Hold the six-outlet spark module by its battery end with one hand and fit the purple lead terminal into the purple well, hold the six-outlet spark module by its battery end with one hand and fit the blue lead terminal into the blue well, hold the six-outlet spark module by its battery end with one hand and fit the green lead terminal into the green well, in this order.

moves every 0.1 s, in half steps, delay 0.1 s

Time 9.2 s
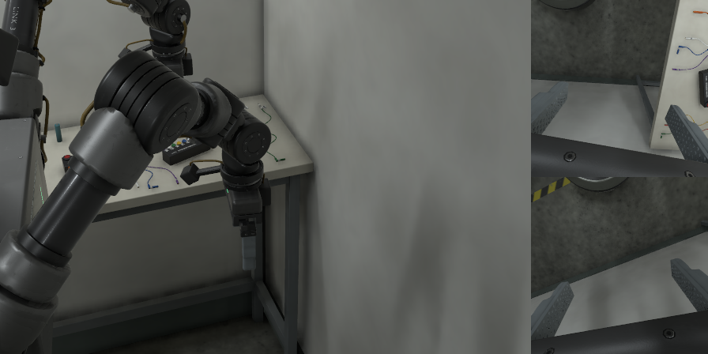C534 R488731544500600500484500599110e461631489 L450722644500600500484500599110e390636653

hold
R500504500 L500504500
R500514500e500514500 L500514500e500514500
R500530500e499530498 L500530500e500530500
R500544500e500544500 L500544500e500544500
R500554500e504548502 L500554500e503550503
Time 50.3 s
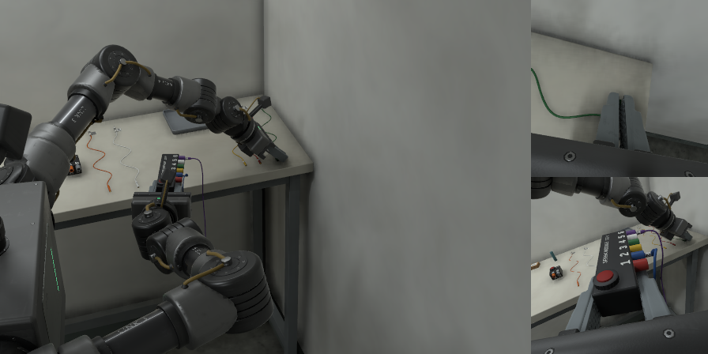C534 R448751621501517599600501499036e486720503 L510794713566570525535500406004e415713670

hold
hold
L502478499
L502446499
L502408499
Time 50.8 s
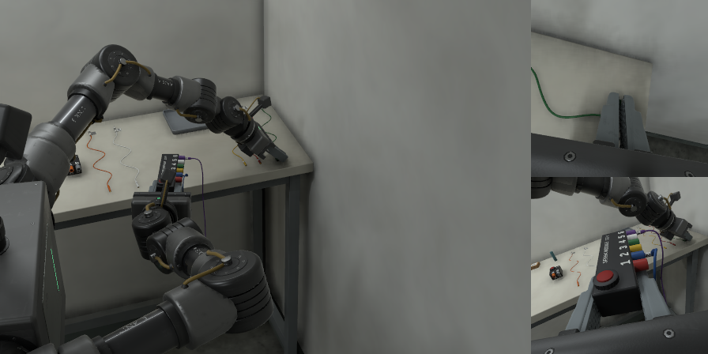C534 R448751621501517599600501499036e486721503 L510793713566571525535500406004e415712670

L499386496501496502500
L499374493501492502500
R500498497 L499372490500488503500
L498372488497478503500
L497370490498466501500e504426465
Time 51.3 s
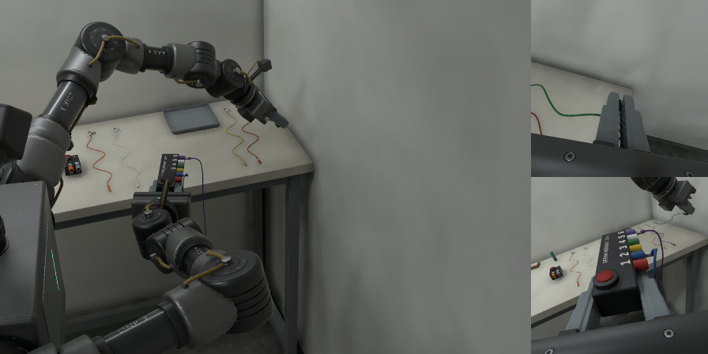C534 R448751621501517599600501499036e486721503 L510766712565571528539500408004e410697667

L495370488500462503500
L495370488500464503500
L495370488500466503500
L488376492501466502500
L462388501500466500500
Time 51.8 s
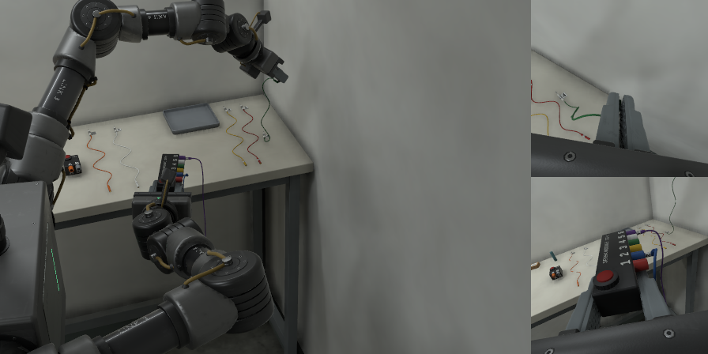C534 R448751621501517599600501499036e486720503 L509733709553572544564500423004e413679656

L428410514500468500500
L397448530498472501500
L382482540498478501500
L377504547498480501500
L377510547501480502500e412514530
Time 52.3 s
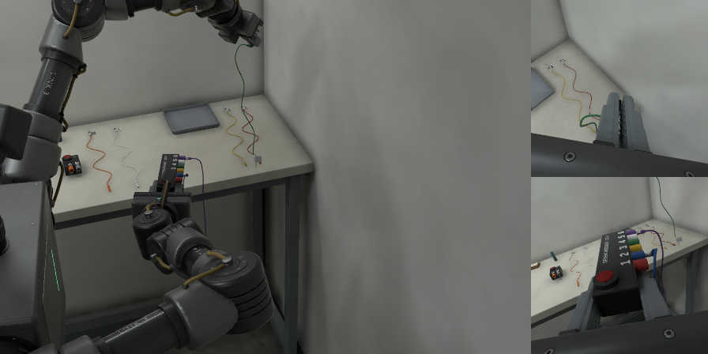C534 R448751621501517599600501499036e486720503 L490715714541572556581500442004e405669651

L379510543501478502500
L376508543501478502500
L374508544498478501500
L377510544498478501500
L379520546501480502500
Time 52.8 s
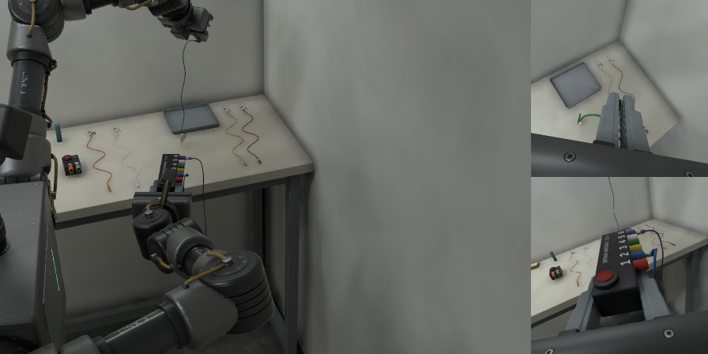C534 R448751621501517599600501499036e486720503 L455717727528573563591500459004e379674658

L387534541501482502500
L412568530501486502500
L446596517501490502500
L486618496
L513620476502500499500
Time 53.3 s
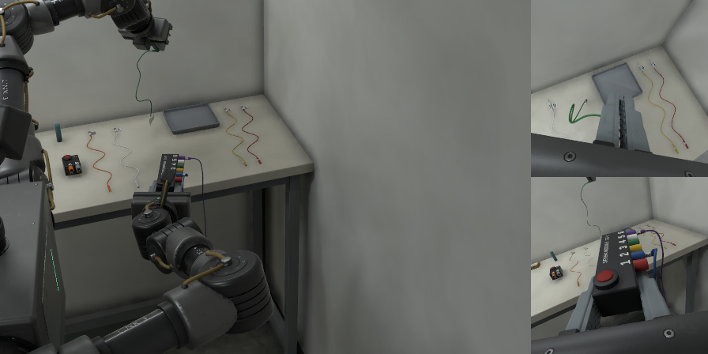C534 R448751621501517599600501499036e486720503 L434730735520572566595500470004e366684663

L531614456502504499500
L537606445502508499500
L542602438500514500500
L546602434500520500500
L548600433500522500500
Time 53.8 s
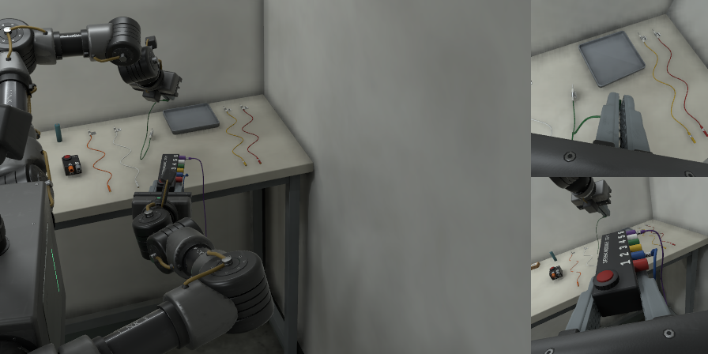C534 R448751621501517599600501499036e486720503 L441759724524571566594500466004e365699670

L546598434502520499500
L540590439502518499500
L535582449500516500500
L529566460499514498500
L521552469499510498500
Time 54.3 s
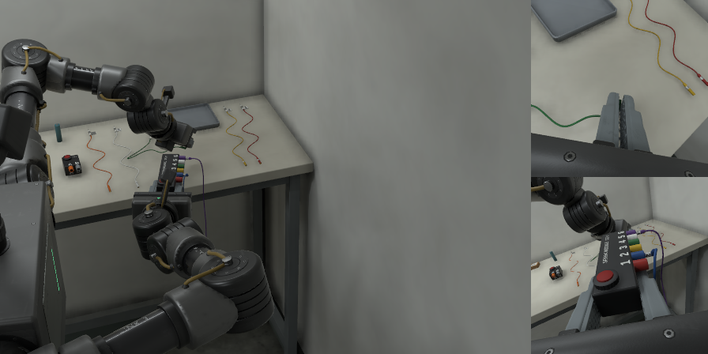C534 R448751621501517599600501499036e486720503 L453785708535571561586501450004e371715675

L512538480500506500500
L505532488
L502522496
L502516499
L500510500
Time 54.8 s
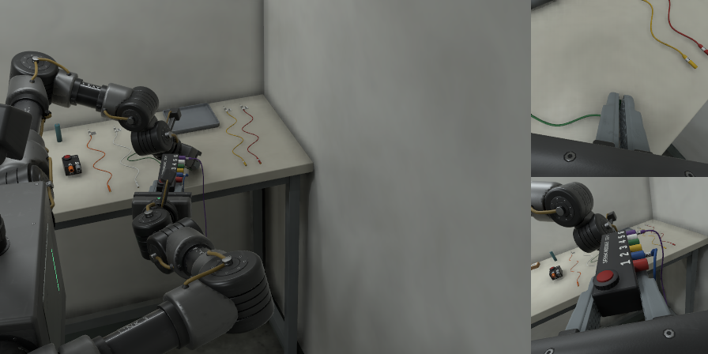C534 R448751621501517599600501499036e486720503 L455794704538571560584500446004e372720676

hold
hold
hold
hold
hold
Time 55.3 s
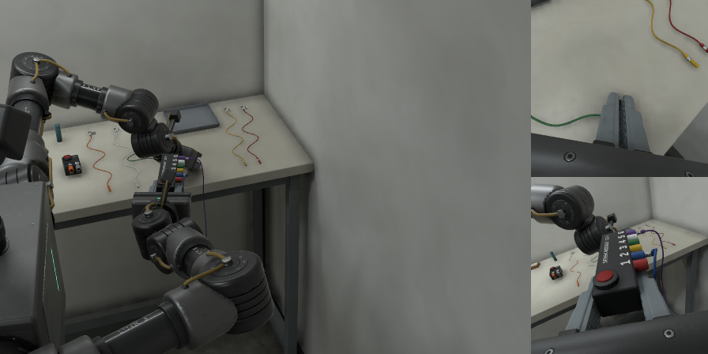C534 R448751621501517599600501499036e486720503 L455794704538570560585500447004e372720676

hold
hold
hold
hold
hold
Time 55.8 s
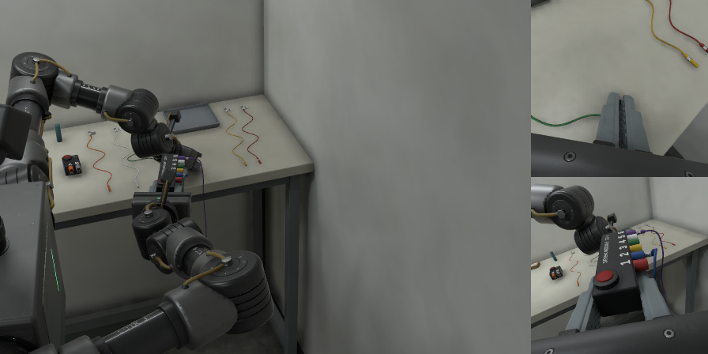C534 R448751621501517599600501499036e486720503 L455794704538570560585500447004e372720676

hold
hold
hold
hold
hold
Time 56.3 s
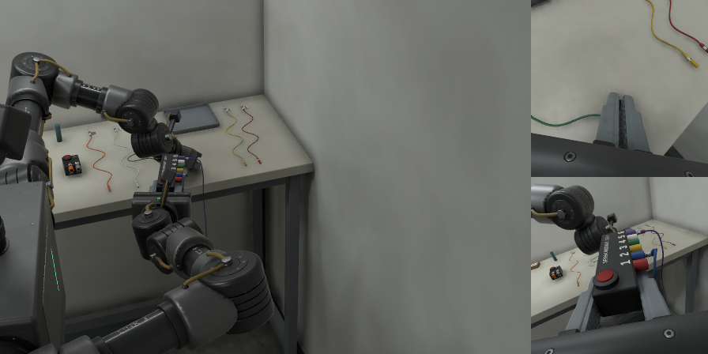C534 R448751621501517599600501499036e486720503 L455794704538570560584500447004e372720676

hold
L500504500498500501510
hold
hold
hold
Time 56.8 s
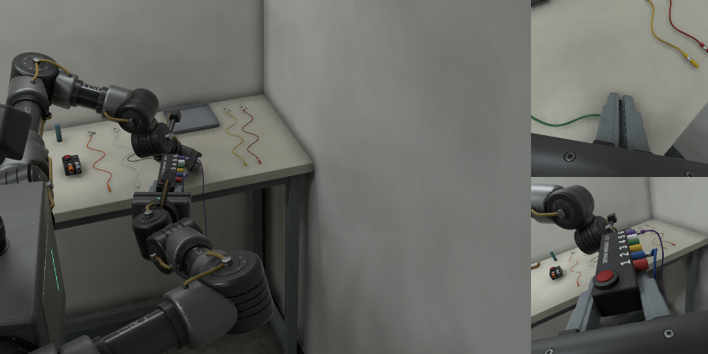C534 R448751621501517599600501499036e486720503 L455794704538570560585500447006e372720676

L502500499
L502478499498504504500
L502456499499510511500
R499498498 L499452496499526533500
L495466494496540548500
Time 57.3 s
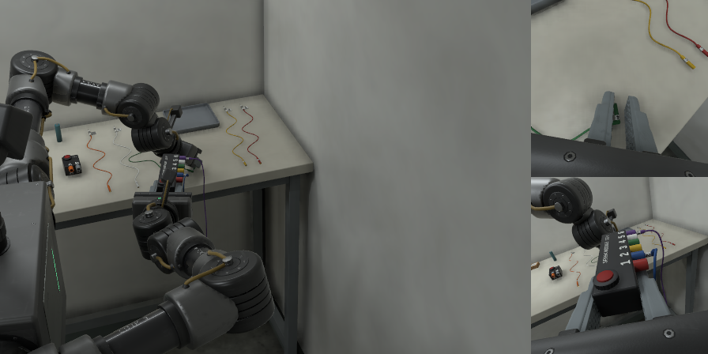C534 R448751621501517599600501499036e486720503 L455790705537572559583503444014e372718676

L495484497495536544500
L497492500496526529500
Re498500501 L493496501497518518500e510514502
Re499500498 L493492498497516515500e506446498
L496490495499516517500e510418494
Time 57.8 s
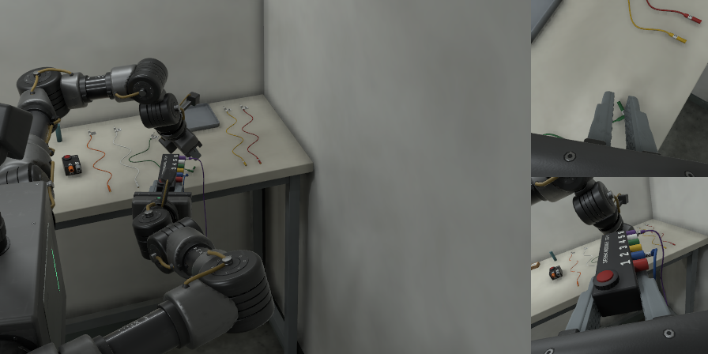C534 R448751622501517599600501499036e486720503 L454785704528583548561523424014e376728677

L502492493497518518500e520430493
L500490497496524520500e519426489
L495486497490540532500e528408481
L489480499487556543500
L486482499482566547500
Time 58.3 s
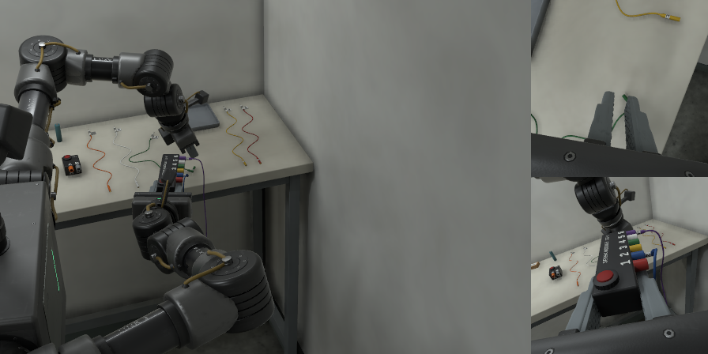C534 R448751621501517599600501499036e486720503 L453783703520590539539530413014e380707674

L483496499478566542500
L485512497476568539500
L489524496474568535500
L492530494473568530500
L494532492474560525500
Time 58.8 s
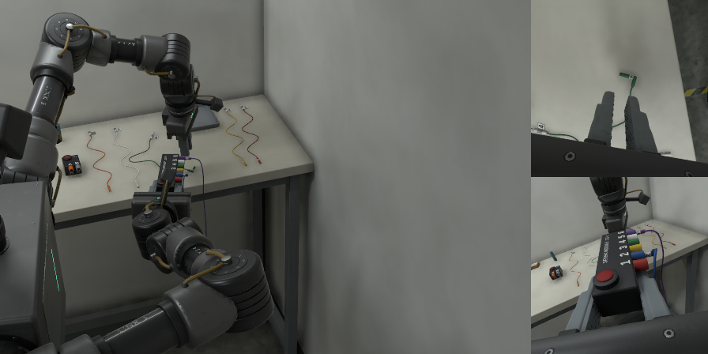C534 R448751621501517599600501499036e486720503 L450783703501599515473515405014e396694669

L496536495483536514500
L499534498
L499520498
hold
L499498498
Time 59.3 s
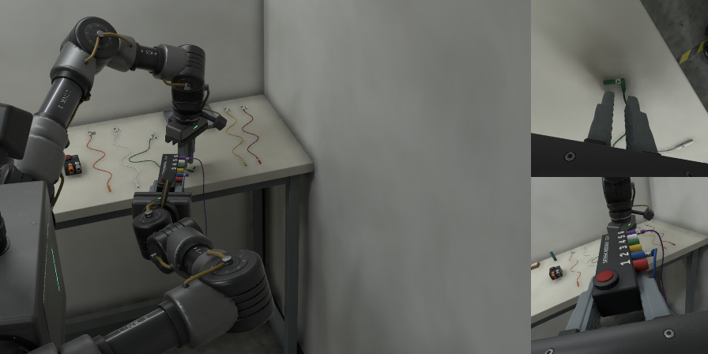C534 R448751621501517599600501499036e486720503 L449791702492600504447499415014e406696668

hold
hold
hold
hold
L500510494500476500500
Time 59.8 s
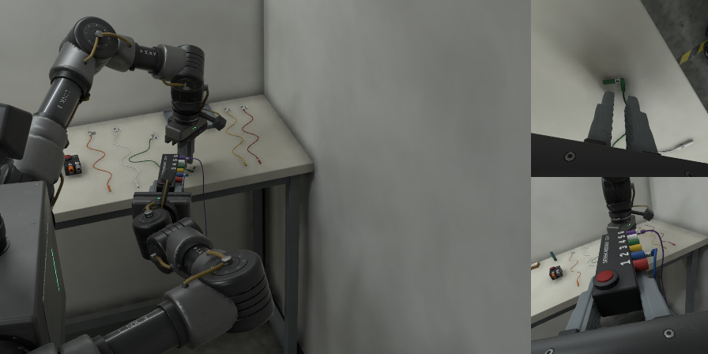C534 R448751621501517599600501499036e486720503 L449791702492600504447499415014e406696668

L501522492502452499500
L499526493502446499500
L499520496502456499486
L500510497500474500500
hold
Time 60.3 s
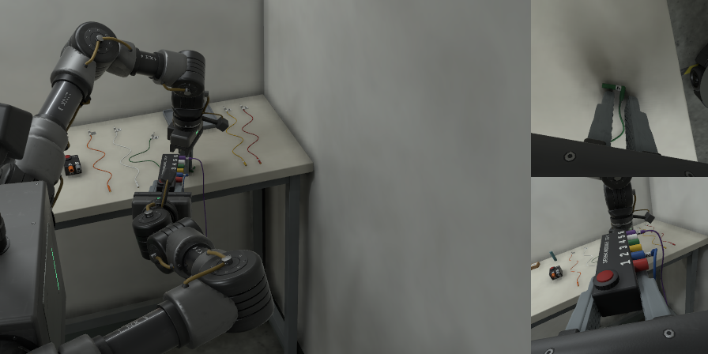C534 R448751621501517599600501499036e486720503 L449795701492600502479500402014e406700669

hold
hold
L498504501
hold
hold
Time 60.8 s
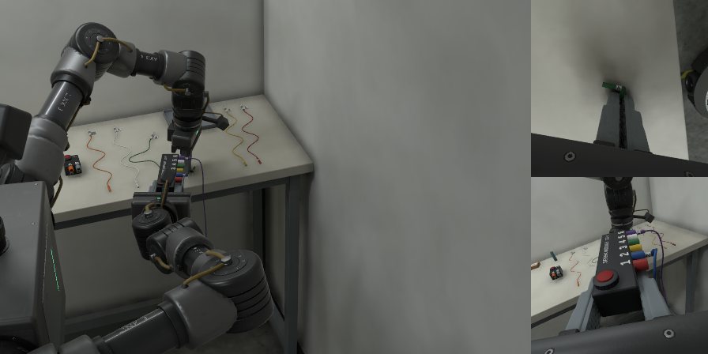C534 R448751621501517599600501499036e486720503 L449795701492600502481500402003e406700669

hold
L500478500
L500448500
L504410499497494500500
L506386495494484500500
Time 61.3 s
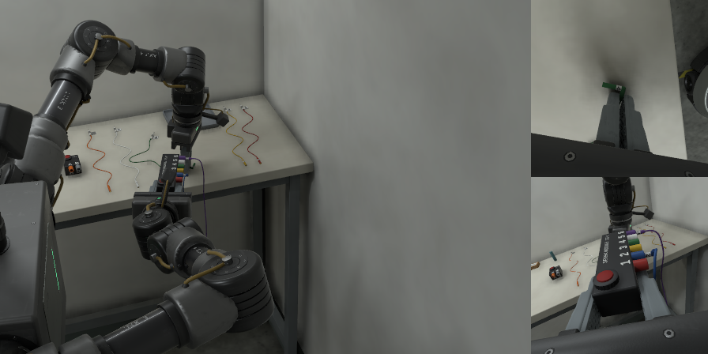C534 R448751622501517599600501499036e486720503 L449789701492600501481500402003e405695668

L514374488489470499500e529432460
L521374485482456497500e547428450
L530374483478450495500e555440448
L533374480475446492500e557452449
L531380471471442493500e552466453
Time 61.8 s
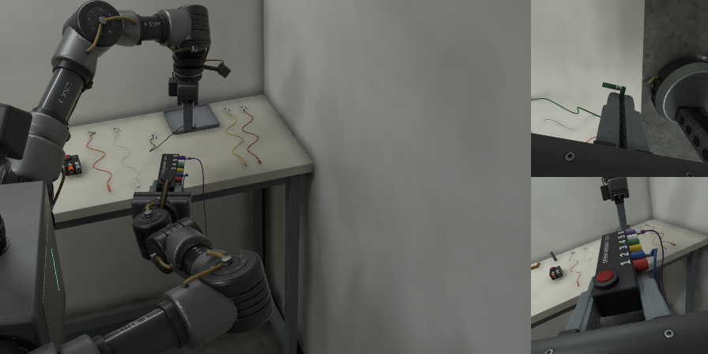C534 R448751621501517599600501499036e486720503 L453761698496599488510488401003e412682659

L529382460466438494500e545470457
L533404430460440502500e533474464
L538432402454444510500e514474473
L536472382454450523500e499478483
L534500374458456533500e491488492
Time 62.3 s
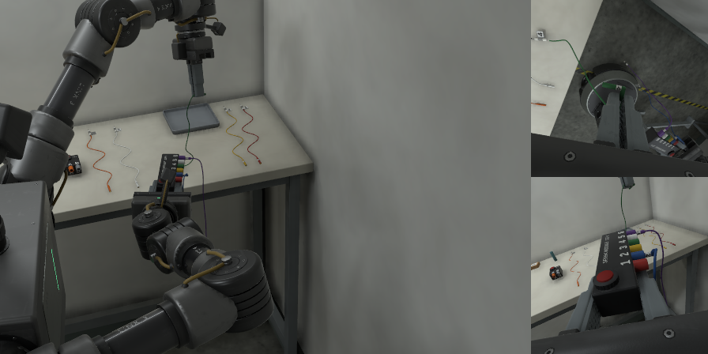C534 R448751621501517599600501499036e486720503 L461735684510591460556462427003e421673648

L533516372466460540500e486496502
L533518372474462543500e480506514
L535520371479462544500e472522535
L533520372484462543500e463542552
L527522374486462539500e456562566
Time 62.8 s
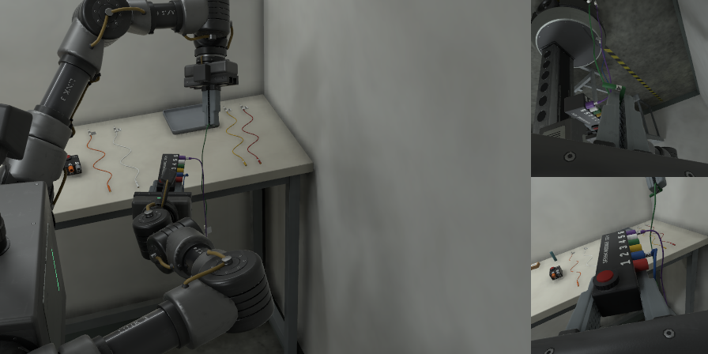C534 R448751621501517599600501499036e486720503 L470737652500579438589471464003e417673650

L520522381484462537500e453578569
L493520411483466530500
L466518445484472521500
L452516478488482513500
L454512495494490508500
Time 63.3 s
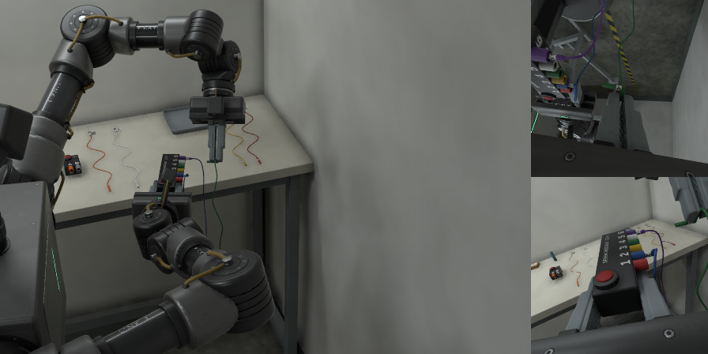C534 R448751621501517599600501499036e486720503 L470743627498569427600499496003e403693668

L464508501e462516514
L473506502498498501500e471504506
L484504500498500501500
hold
hold
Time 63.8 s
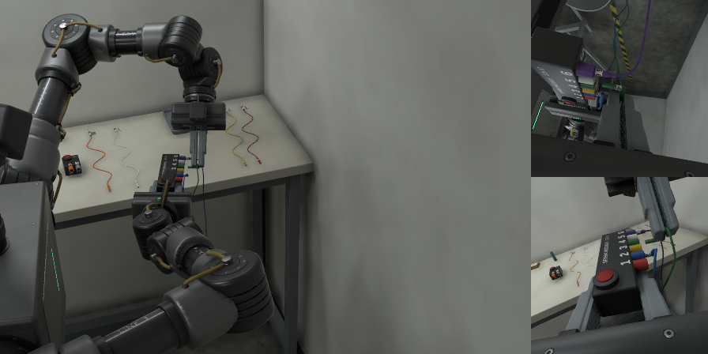C534 R448751621501517599600501499036e486720503 L463745627498567426600501499003e397696670

hold
hold
hold
hold
L500498500
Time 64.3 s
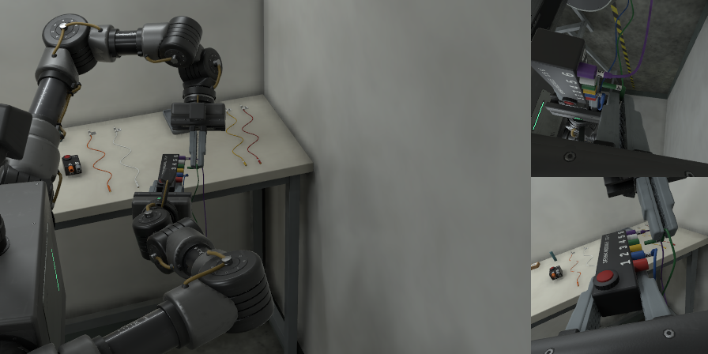C534 R448751621501517599600501499036e486720503 L463745627498567426600502499003e397696670

hold
hold
hold
hold
hold
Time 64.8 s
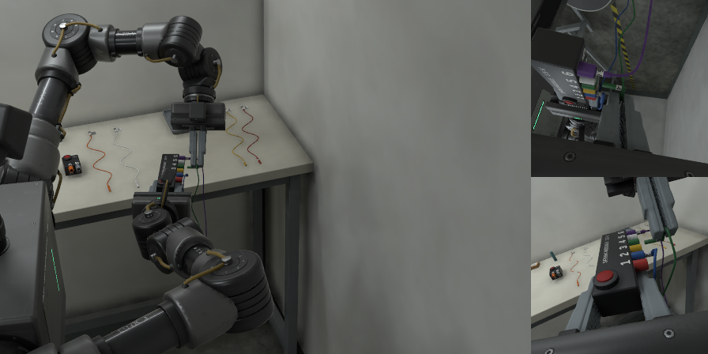C534 R448751621501517599600501499036e486720503 L463745627498567426600502499003e397695669

hold
hold
hold
hold
hold
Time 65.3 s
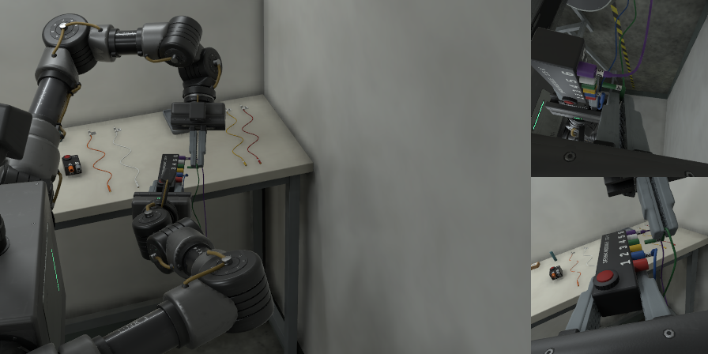C534 R448751621501517599600501499036e486720503 L463745627498567426600502499003e397695669

hold
L499498498
L496498498
L495498497
hold
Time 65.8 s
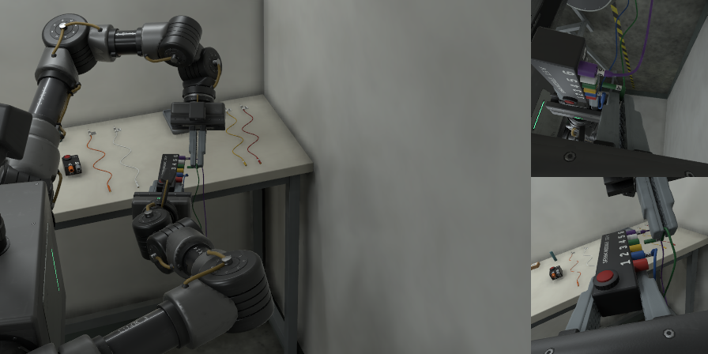C534 R448751621501517599600501499036e486720503 L462744627498567426600501499003e396695670

hold
L494498500
L492498499
L489500499
L489500499
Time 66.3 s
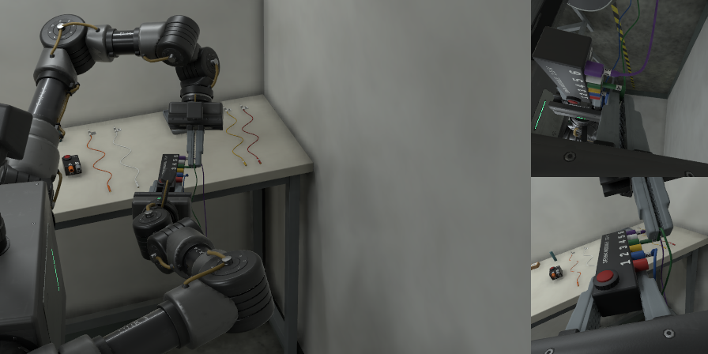C534 R448751621501517599600501499036e486720503 L461744627498567426600501499003e395696670

R504500499500502500500 L489502499500502500500
R507500499500504500500 L490502501
R512498498500506500500 L488504502501502502500e493492498
R516498500501508502500 L487504500e493488495
R520496499503512500500 L484504500501502504500
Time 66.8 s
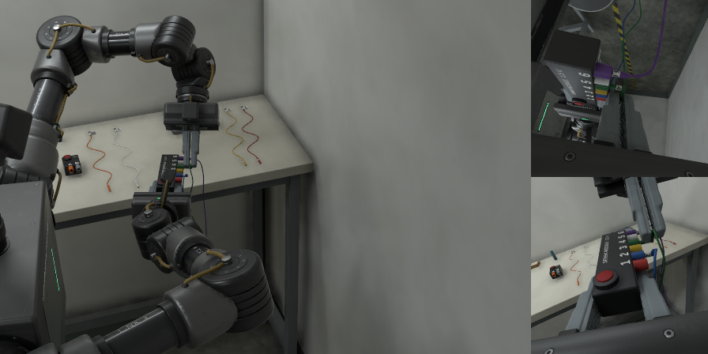C534 R448752621500518598600501500036e486720503 L459745627498567426600501498003e393696670

R524496498 L484506500500504506500
R529494497502514499500 L483506501
R529494497503516500500 L483506501
L484506500502502506500
hold
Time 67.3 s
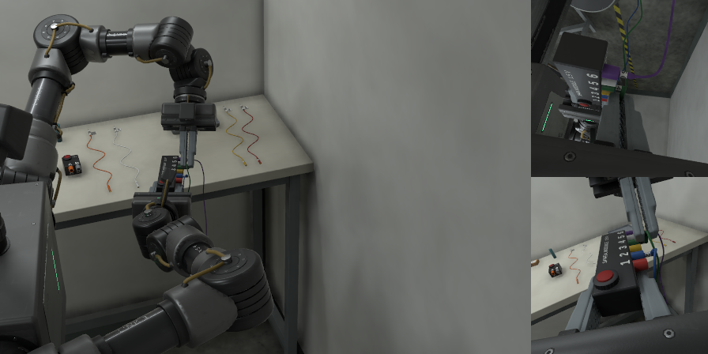C534 R448752621500519598600501500036e486720503 L457745628498566425600500497004e392696670

R521492497506512500500 L495502497502502506500
R514492498506506500500 L502498496501500504500
R507492499504504502500 L505496496501498502500
R500494500503500500500 L507496496500498500500
hold
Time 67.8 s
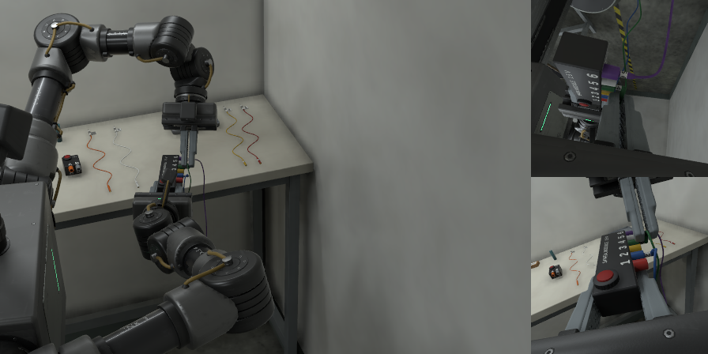C534 R448751621501517598600502499036e486720503 L458744627498567426600501498003e392695670

hold
hold
L496500498
R494498500 L492500499499500498510
hold
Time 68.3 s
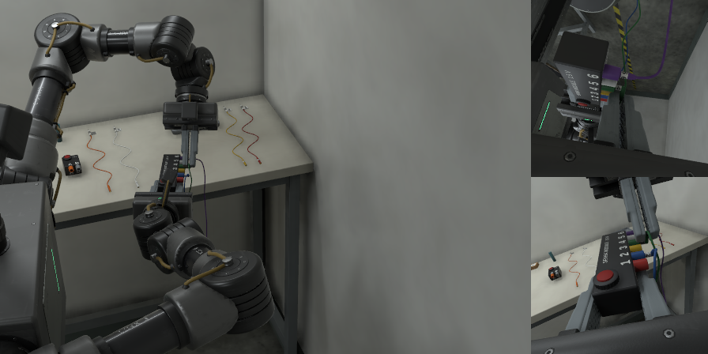C534 R448751621501517599600501499036e486720503 L458744627498567426600502498003e392695670

L496500498500500500500
hold
hold
hold
L500496500
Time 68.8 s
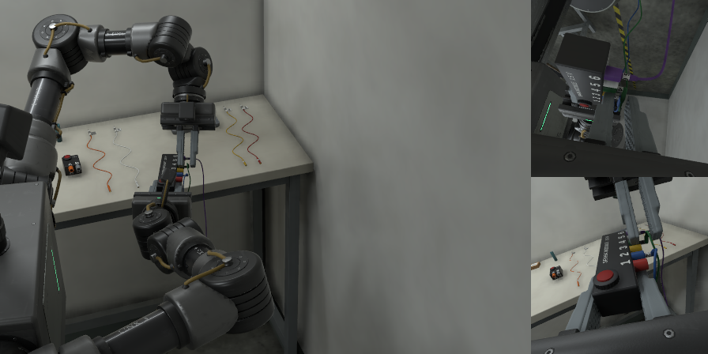C534 R448751621500517599600501499036e486720503 L457744627498567426600501498013e391696670

L500476500
L500456500506500500540
L500450503528500499540e498416460
L495460510554500499531e495382436
L482474516570500499500e484376422
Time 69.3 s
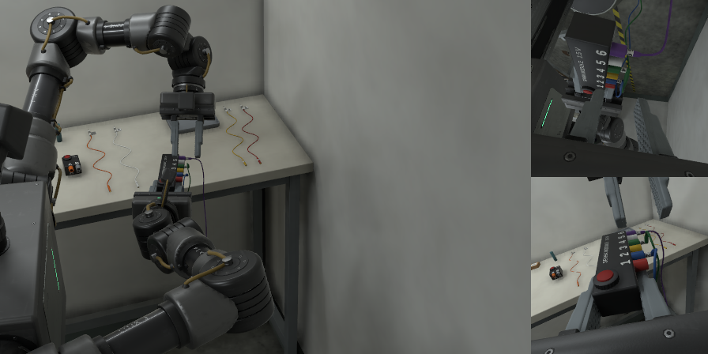C534 R448751622500517599600501499036e486721503 L458738628498572431600501498042e392688667

L470490523575500499500e479396426
L466510529575500499500
L469524529571500500500
L480532520551500501500
L492530509528500499500
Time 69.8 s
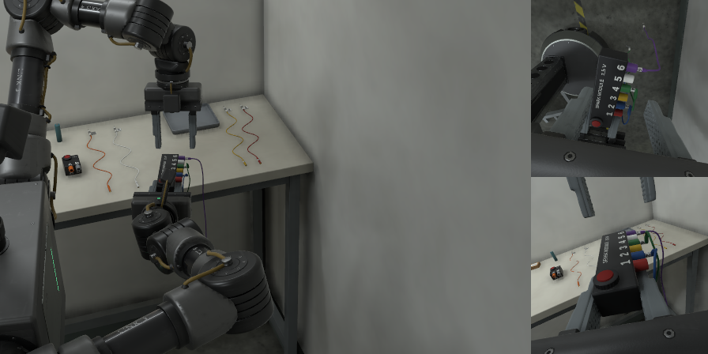C534 R448751621500517599600501499036e486720503 L451737634499599486600501499058e387664650

L500520503510502499500
hold
L498500501500500500500
L499498498
hold
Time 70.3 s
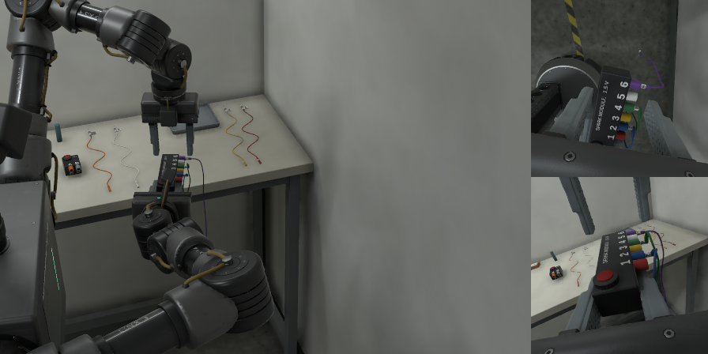C534 R448751621500517599600501499036e486720503 L450741635499600499600501499058e388663649

hold
R500500500
hold
L499506498
L497520497
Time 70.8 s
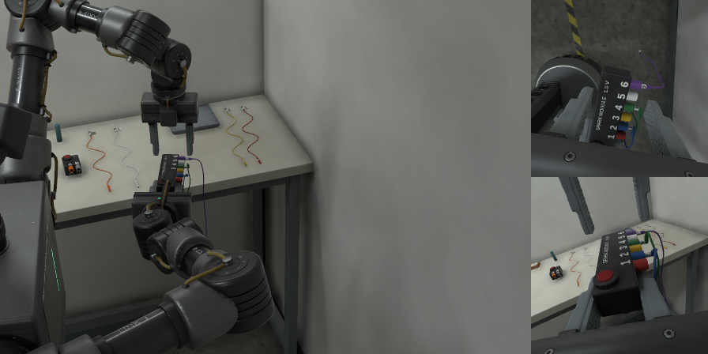C534 R448751621500517599600501499036e486721503 L450741635499600499600501499058e388663649

L497530497
L497532500501498502500
L497528500
L499522498
L499516498
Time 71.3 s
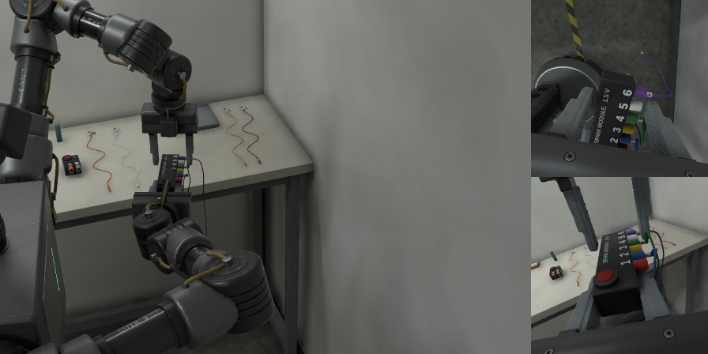C534 R448751621500517599600501499036e486721503 L450748635499600500600501500058e390666651

hold
hold
hold
L500498497500500500460
L499498498498500501460
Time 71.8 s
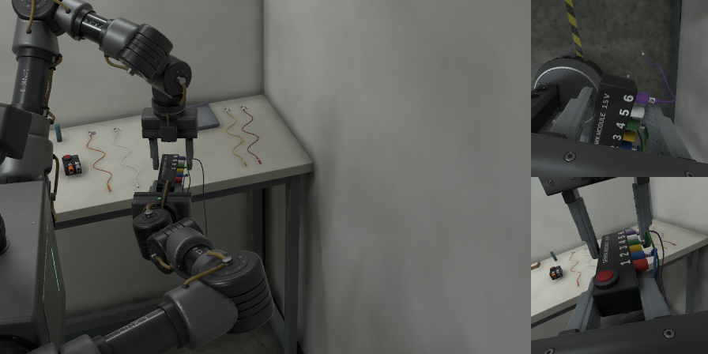C534 R448751621500517599600501499036e486721503 L449750635499600500600501500058e391667652

L500500500500500500460
L500500500500500500460
L500500500500500500490
L500500500500500500490
L500500500500500500490
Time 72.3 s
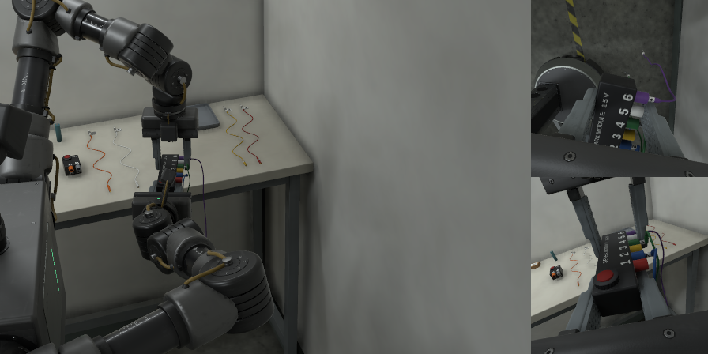C534 R448751621500517599600501500036e486721503 L449750635498600499600502500048e391667652

hold
hold
hold
hold
R502498499500500500513
hold
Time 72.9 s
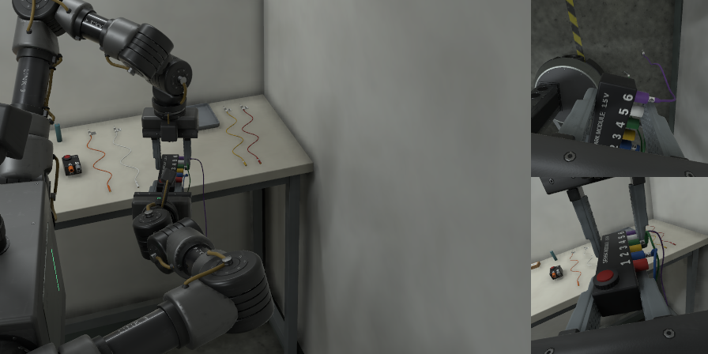C534 R448751621500517599600501500036e486720503 L449750635498600499600502500048e391667652

hold
R499500498
hold
hold
R500498487
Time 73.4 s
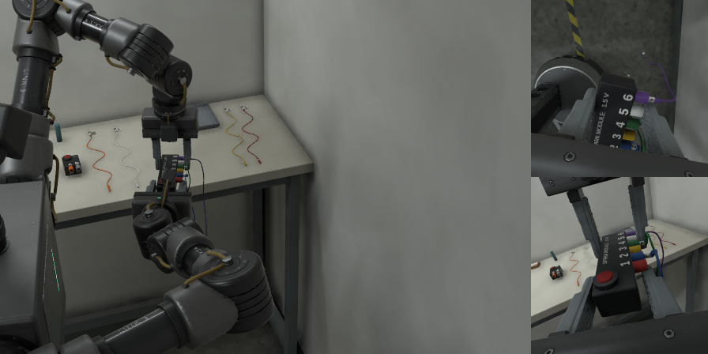C534 R448751621500517599600501500049e486720503 L449750635498600499600502500048e391667652

R499494464
R499488438
R501484415e528480440
R502482404e528478431
R499484403e527478427
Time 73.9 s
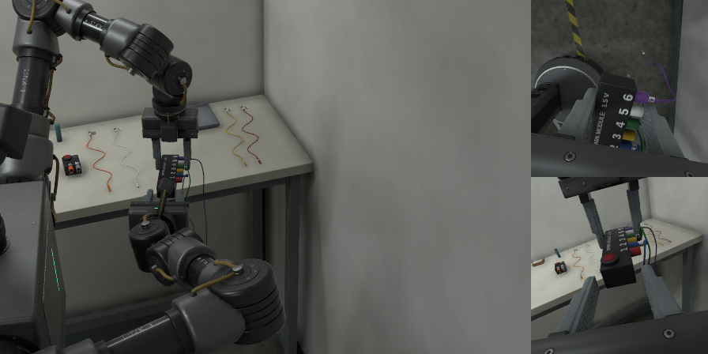C534 R448748605501517599600501499049e492717491 L449750635498600499600502500048e391667652

R498486415e522484434 L497488505500498500500
R499488428e518488440 L494470521500494500500
R500490448e512490456 L491446539500484497500
R498496473e504496480 L487424556500468497500e460468471
Re500498497 L486410567499456493500e452460462
